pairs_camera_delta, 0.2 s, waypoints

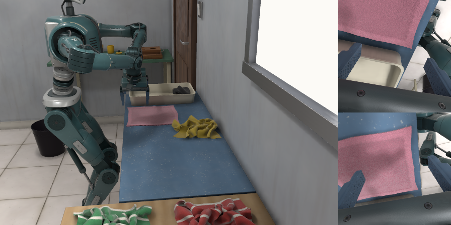R -157 -49 1527, -2 80 59, -100 4 -9, 101. L -172 -113 1696, 0 81 59, -100 6 -8, 100. Base. Camera 1428, -2 -93 -37

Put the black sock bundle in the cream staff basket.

R: position x=+0 y=+0 z=+0 | L: position x=+0 y=+0 z=+0 rotation rx=+0.1 ry=+0.0 rz=+0.0 | base forward=-1 left=+15 turn_left=+0.0
